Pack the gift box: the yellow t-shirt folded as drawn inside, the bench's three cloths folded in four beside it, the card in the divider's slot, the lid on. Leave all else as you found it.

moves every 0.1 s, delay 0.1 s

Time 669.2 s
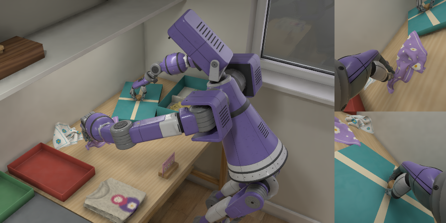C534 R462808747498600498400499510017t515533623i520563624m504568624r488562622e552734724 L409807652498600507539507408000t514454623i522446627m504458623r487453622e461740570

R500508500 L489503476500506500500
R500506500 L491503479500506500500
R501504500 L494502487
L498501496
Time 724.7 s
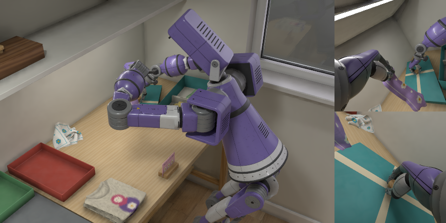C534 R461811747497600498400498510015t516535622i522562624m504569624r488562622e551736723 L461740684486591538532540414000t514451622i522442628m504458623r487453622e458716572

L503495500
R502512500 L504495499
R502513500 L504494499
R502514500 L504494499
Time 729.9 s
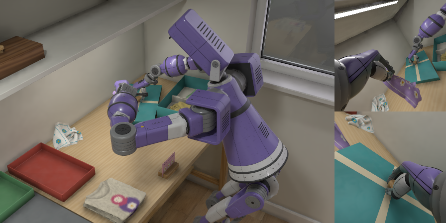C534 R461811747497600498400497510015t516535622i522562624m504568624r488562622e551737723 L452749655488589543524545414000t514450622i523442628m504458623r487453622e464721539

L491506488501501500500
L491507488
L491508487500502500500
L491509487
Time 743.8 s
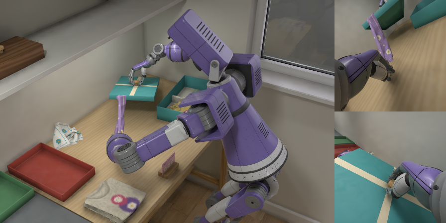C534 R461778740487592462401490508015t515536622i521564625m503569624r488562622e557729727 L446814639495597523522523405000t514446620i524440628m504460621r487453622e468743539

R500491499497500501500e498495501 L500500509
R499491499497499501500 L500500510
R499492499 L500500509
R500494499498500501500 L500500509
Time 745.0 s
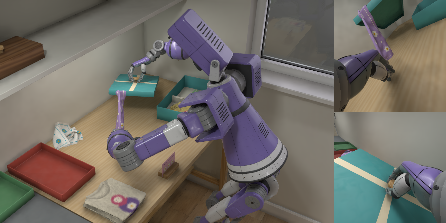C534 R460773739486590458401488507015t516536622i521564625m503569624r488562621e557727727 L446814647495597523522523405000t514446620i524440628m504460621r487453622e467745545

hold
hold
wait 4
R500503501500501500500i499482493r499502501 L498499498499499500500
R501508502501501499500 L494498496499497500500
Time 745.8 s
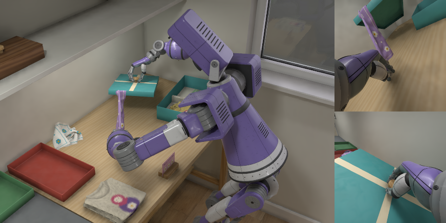C534 R460773739486590458401488507015t516536622i521564625m503569624r488562621e557727727 L446814647495597523522523405000t514446620i524440628m504460621r487453622e467745545

R501513502502502499500 L491497493499496499500
R501517503503502499500 L489497491498496499500
R501519503503502498500 L488496491498496500500
R501519503504502498500 L488496492498495500500
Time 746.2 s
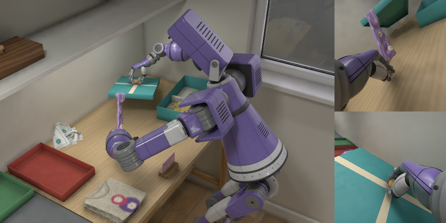C534 R461778740487591462401489509015t516536623i522563625m503569624r487563622e557729727 L442813644495598520526521406000t514446620i524440628m504460621r487453622e467744544

R501520503504502498500t504524489m502490497r501499499 L487497491498494499500
R501520504505502498500 L486498491497494499500
R501519504505502498500 L486499492498495499500
R501519504505502498500e497501499 L487499492498495499500
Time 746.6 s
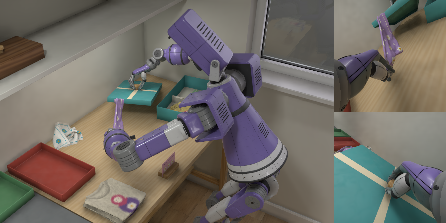C534 R461787742489594468401492511014t518536622i522563625m504569624r487563621e556731727 L437812640494598517533518407000t514446620i524440628m504460621r487453622e467743542

R501519504505502498500 L488499492498494500500
R501517504505501498500 L489499494498494500500
R501519503505501498500t501523489 L490501495497495499500
R501518504505501498500 L490500497497495499500
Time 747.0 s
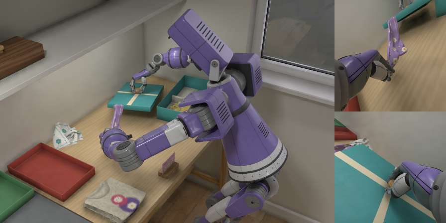C534 R462795744491596475401494513014t518536622i522563624m504569624r488563621e555733726 L432812637494599514541515410000t514446620i524440628m504460621r487453622e467743542

R501517504505501498500 L491501498498495499500
R500516504505501498500 L492502499498495499500
R500516503505501498500 L493502499498495499500
R500514503505502498500 L494502500498495499500
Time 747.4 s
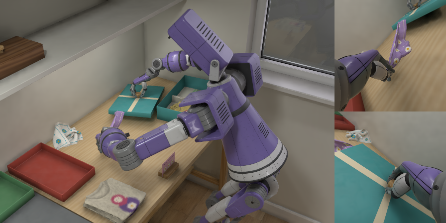C534 R462802745494598482401496514014t518536622i522563624m505569624r488563621e553735725 L429812636495599510547511412000t514446620i524440628m504460621r487453622e466743544

R501512502505501498500 L495503500498496499500
R500510500505500499500 L496503500498497500500
R500509500505500499500 L497502500499498500500
R500507500504501498500 L498502500499498499500
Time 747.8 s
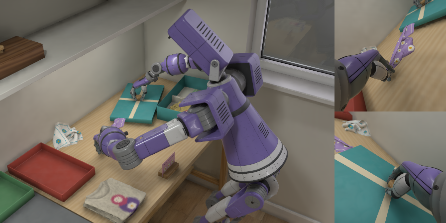C534 R462808747496599489401497515014t517536622i522562624m505568624r488563621e552736724 L426813636496600507552508415000t514446620i524440628m504460621r487453622e466744546

R500504500 L499502500
R500504500502500499500t501524489m500491498 L499502500500499500500
R501503500501500499500 L500501500
hold
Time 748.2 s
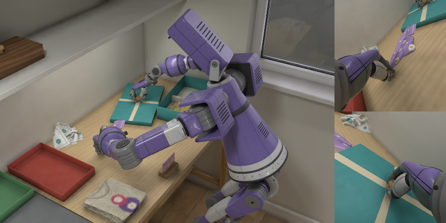C534 R462811747497600496401497515014t517535622i522561624m505568624r488563621e552736724 L426814636496600506554507416000t514446620i524440628m505461621r487453622e466744546

hold
hold
Lt504486491i496525490m500498500r500497501
Lt502509501i497505497m498483504r499485502
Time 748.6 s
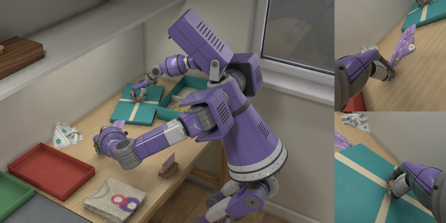C534 R462811747497600496401497515014t517536622i522561624m504568624r488563621e552736724 L426814636496600506554507416000t514446620i524440628m505461621r487453622e466744546

Lt502536505i499482499m498463506r499467502
Lt501541506i500474498m498455507r500468500
Lt500543504i499477497m499464504r501481498
Lt500521499i500489498m501485499r501492498
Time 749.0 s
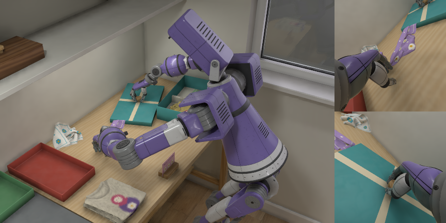C534 R462811747497600496401497515014t517536622i522561624m504568624r488563621e552736724 L426814636496600506554507416042t515479625i521419627m503423626r487420624e466744546

Lt500509499i500498499r501495499
Rt500525489i498485494 Lt499502500i500501500m501498500
hold
Lt500499500
hold
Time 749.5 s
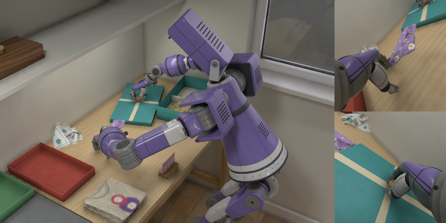C534 R462811747497600496401497515014t517536622i521562624m504568624r488563621e552736724 L426814636496600506554507416063t515493625i521415625m504415625r488414622e466744546

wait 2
L501487504500495500500
L502474508500490500500e497492500
L504470514500488500500
L506476517500489500500
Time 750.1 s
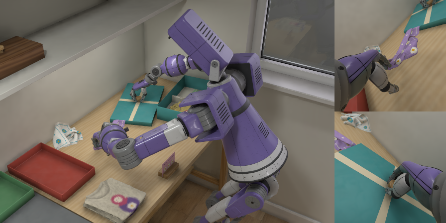C534 R462811747497600496401498515014t516536622i521562624m504568624r488563621e552736724 L426809637496600506560507420062t515492624i521415625m504415625r488414622e465743546

L504486512500493500500
hold
Rt499524489 L500500501
L500500501
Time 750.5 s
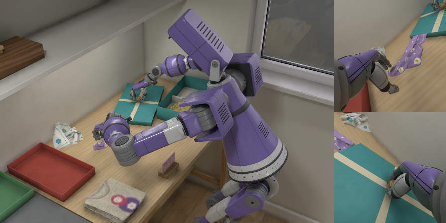C534 R462811747497600496401498515014t516536622i520562624m504568624r488563621e552736724 L427802642495600506568507427062t515492624i521415625m504415625r488414622e464742549

hold
hold
L500499504500497500500t500503500i500497500m500497500r500497500
L501497510499495500500
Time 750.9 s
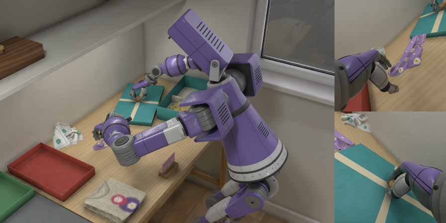C534 R462811747497600496401498515014t516536622i520562624m504568624r488563621e552736724 L427802642495600505568507427062t515492624i521415625m504415625r488414622e464742549

L502495517499492499500
L503495523500490499500
L504497528500488500500
L505498532499487500500
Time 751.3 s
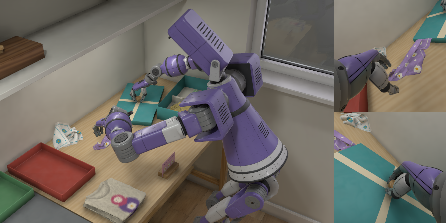C534 R462811747497600496401498515014t516536622i520562624m504568624r488563621e552736724 L429800649496600505577506436068t515494624i521412625m504412625r488411622e463744556

L506498535499487500500
L506499538499487500500e501503545
L507501543500488499500e504502552
L508502550500488499500e509502559
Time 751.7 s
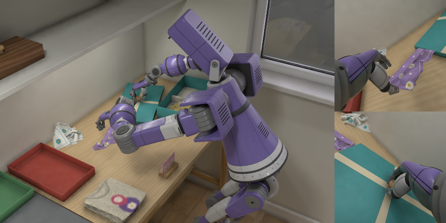C534 R462811747497600496401498515014t516536622i520562624m504568624r488563621e552736724 L431800662496600503586505450068t515494624i521412625m504412625r488411622e463747573

L510505555500487500500e517503566
L510508556499487500500e524501569
L510512544499489500500e526501556
L509519530500492500500
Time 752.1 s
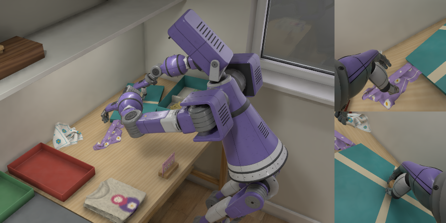C534 R462811747497600496401498515014t516536622i520561624m504568624r488563621e552736724 L435802686497600501595503469068t515494624i521412625m504412625r488411622e469747599

L506532517
Rt498524490i500486495 L503541507500499501500
L501531502
hold
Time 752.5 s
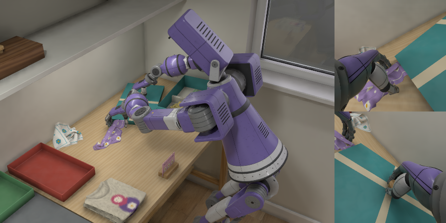C534 R462811747497600496401498515014t516536622i521561624m504568624r488563621e552736724 L437815692497600500597503474068t515494624i521412625m504412625r488411622e479751612

hold
hold
Lt500494500i500506500m500505500r500504500
hold
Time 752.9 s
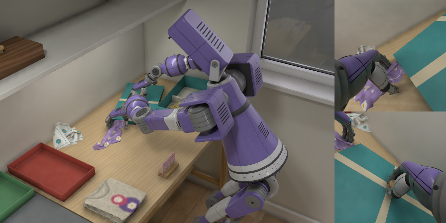C534 R462811747497600496401498515014t516536622i521561624m504568624r488563621e552736724 L437816692496600501596504474067t515494624i521412625m504412625r488411622e480752613

Li500506500m500505500r500504500
Lt500495500i500505500m500505500r500505500
Li500505500m500505500
Lt500496500i500505500m500505500r500505500
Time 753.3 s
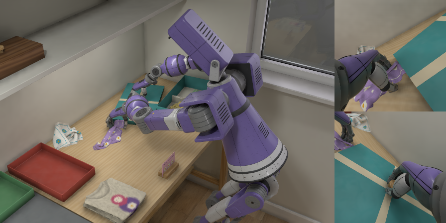C534 R462811747497600496401498515014t516536622i521561624m504568624r488563621e552736724 L437816692496600501596504474053t515487624i521420625m504419625r488417622e480752613

Lt500496500i500505500m500505500r500505500
Lt500496500i500505500m500505500r500505500
Lt500496500i500505500m500505500r500506500
Lt500496500i500504500m500505500r500505500
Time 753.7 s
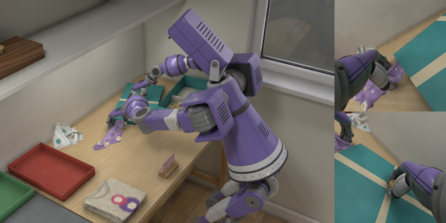C534 R462811747497600496401498515014t516536622i521561624m504568624r488563621e552736724 L437816692496600501596504474042t515483624i521426625m504425625r488423622e480752613

Lt500496500i500504500m500505500r500506500
Lt500496500i500504500m500505500r500506500
Lt500496500i500504500m500505500r500506500
Lt500496500i500504500m500505500r500506500
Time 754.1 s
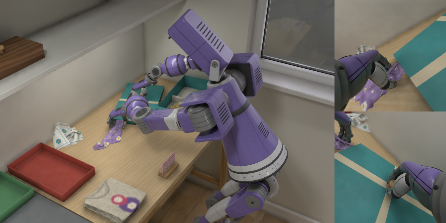C534 R462811747497600496401498515014t516536622i521561624m504568624r488563621e552736724 L437816692496600501596504474032t515478624i521431625m504432626r488431622e480752613

Lt500495500i500504500m500505500r500506499
Lt500495500i500504500m500506500r500506499
Lt500495500i500505500m500506500r500506500
Lt499495500i500505500m500506500
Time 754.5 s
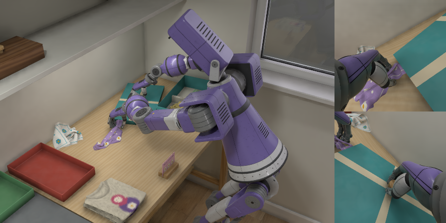C534 R462811747497600496401498515014t516536622i521561624m504568624r488563621e552736724 L437816692496600501596504474021t516473625i521436625m504438626r488438621e480752613

Lt499495500i500505500m500506500r500505500
Lt500495500i500505500m500506500r500505500
Lt500495500i500505500m500506500r500505500
Lt500495500i500505500m500506500r500505500
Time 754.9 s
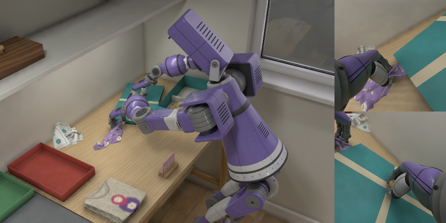C534 R462811747497600496401498515014t516536622i521561624m504568624r488563621e552736724 L437816692496600501596504474010t515468625i521442625m504445626r488443622e480752613

Lt500494500i500506500m500506500r500505500
Rt497524489m502492499r499499500 Lt500494499i500506499m500506499r500505500
Lt500493499i500507499m500504499r500505500
Lt500495499i500504499
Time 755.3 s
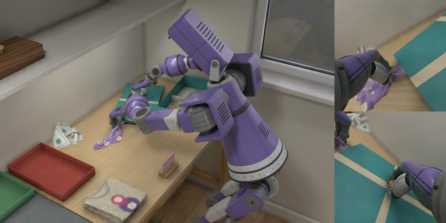C534 R462811747497600496401498515014t516536622i522561624m504568624r487563621e552736724 L437816692496600501596504474001t515465625i521447626m504451627r488450622e480752613

Lt502483495i499509497m501506497
Lt503470488i499516493m501510495
Lt505463482i498521490m502513493
Lt504463482
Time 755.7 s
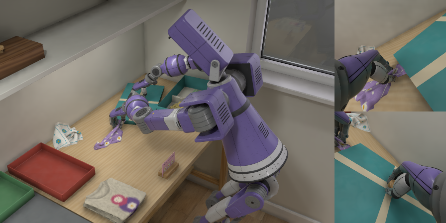C534 R462811747497600496401498516014t516536622i522561624m504568624r487562621e552736724 L437816692496600501596504474000t516464626i525449626m502450627r488452622e480752613

Li494518491
Li496520490m504512493
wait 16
Rt496525489m501492499r501500500
hold
hold
hold
L499501499
